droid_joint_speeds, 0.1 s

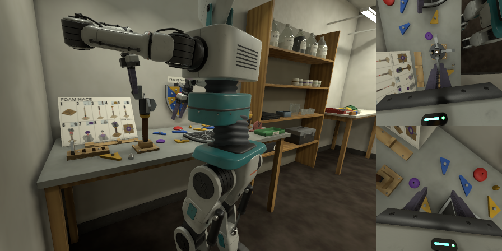R joints 66 45 -76 121 54 -84 60, 466 -140 908, 37 9 -92, 24 -97 0, 78. L joints 100 47 -81 104 106 -97 -40, 435 181 1077, -1 -15 -99, -99 17 -1, 6. Torso joints 389. Base. Camera -383 644 1100, 67 -71 -21, -72 -69 3

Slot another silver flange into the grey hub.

[0.00, 0.00, 0.00, 0.00, 0.00, 0.00, 0.00, 0.39, -0.18, 0.05, -0.06, 0.11, -0.16, 0.16, -0.01, 1.00, 0.001, 0.000, 0.000, 0.00]
